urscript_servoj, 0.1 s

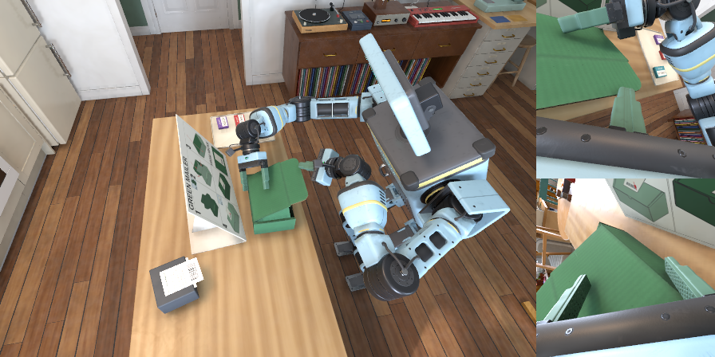R joints 107 26 -62 72 -70 70 1, 630 -36 94, 2 80 -60, 61 -48 -62, 102. L joints 129 32 -81 130 -123 61 92, 460 -37 178, 53 -64 -55, -46 -77 45, 0. Torso joints 342. Base. Camera 709 574 933, -12 -60 -79, -98 18 1
servoj([1.8650, 0.4487, -1.0840, 1.2504, -1.2217, 1.2167, 0.0125]) # right
rq_move(18) # right
servoj([2.2447, 0.5528, -1.4103, 2.2695, -2.1494, 1.0686, 1.6052]) # left
rq_move(255) # left
set_torso([0.342])
set_base([0.000, 0.000, 0.0000])

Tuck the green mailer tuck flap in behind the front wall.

servoj([1.8650, 0.4463, -1.0841, 1.2442, -1.2174, 1.2227, 0.0124]) # right
rq_move(19) # right
servoj([2.1720, 0.5504, -1.4617, 2.3183, -2.3681, 1.0902, 1.6426]) # left
rq_move(254) # left
set_base([0.000, 0.000, -0.0002])
